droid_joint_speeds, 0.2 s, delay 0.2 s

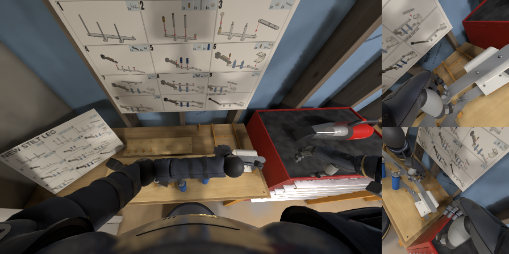R joints -12 133 -63 124 62 34 26, 273 -452 290, -1 9 -100, 91 42 3, 48, tips 15 15 124, 21 78 125, 3 78 125, -13 79 122, -28 81 109. L joints 38 -8 -87 91 1 -96 82, 369 -177 160, 1 0 -100, -99 10 -1, 28, tips 15 -22 124, 15 -86 125, 6 -44 74, -10 -40 66, -22 -39 60. Torso joints 906. Base. Camera 123 -3 776, 59 -3 -80, -4 -100 0

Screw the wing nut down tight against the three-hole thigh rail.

[-0.01, -0.01, 0.00, -0.01, -0.01, 0.01, 0.01, 0.50, 0.000, 0.000, 0.000, 0.000, 0.000, 0.000, 0.000, 0.000, 0.000, 0.000, 0.000, 0.000, 0.000, 0.000, 0.000, 0.02, 0.01, 0.02, -0.03, 0.01, 0.03, -0.02, 0.92, 0.003, -0.032, -0.008, 0.005, 0.050, -0.005, 0.000, 0.000, -0.005, 0.000, 0.000, 0.000, -0.002, -0.001, -0.005, 0.000, 0.000, 0.000, 0.00]
